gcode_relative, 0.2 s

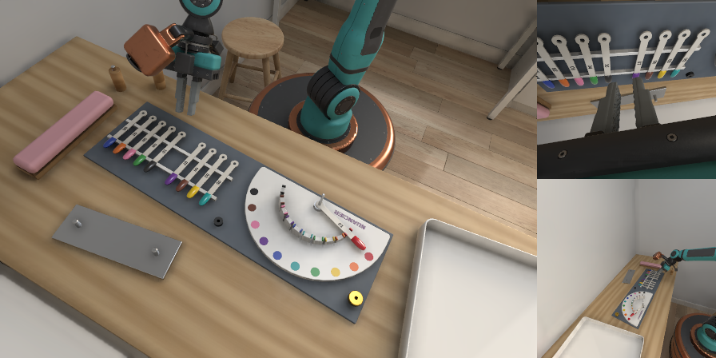R 466 -340 106, 58 -4 -81, 8 100 1, 16. Camera 959 -98 653, -55 -5 -84, -20 98 7

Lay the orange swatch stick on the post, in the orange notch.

G91 G1 X-13.7 Y-44.9 Z-9.1 A0.3 B0.0 C-6.7 S16.2
